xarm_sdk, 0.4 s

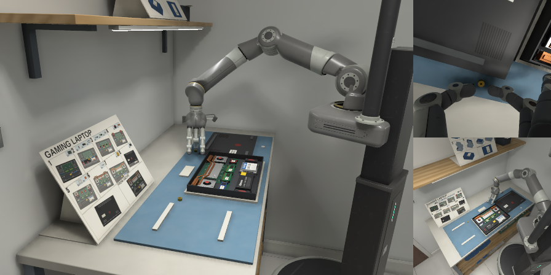R 674 236 36, -4 3 -100, -70 71 5, 22, tips 0 -25 157, 30 123 158, 0 21 159, -30 124 157. Base. Camera -390 1315 593, 64 -70 -32, -73 -68 2
arm.set_servo_cartesian([673.9, 236.4, 36.1, 177.0, -0.6, -135.4])
arm.set_gripper_position(125)
arm.move_thumb(0.0, -24.8, 157.4)
arm.move_index(30.3, 123.4, 158.1)
arm.move_middle(0.0, 20.9, 159.5)
arm.move_ring(-30.3, 124.2, 157.1)
base.move(0.0, 0.0, 0.0)

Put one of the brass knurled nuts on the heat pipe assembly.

arm.set_servo_cartesian([673.7, 237.4, 32.1, 177.1, -0.2, -134.9])
arm.set_gripper_position(133)
arm.move_thumb(0.0, -24.8, 157.6)
arm.move_index(30.3, 125.6, 156.9)
arm.move_middle(0.0, 22.5, 160.2)
arm.move_ring(-30.3, 124.8, 156.6)
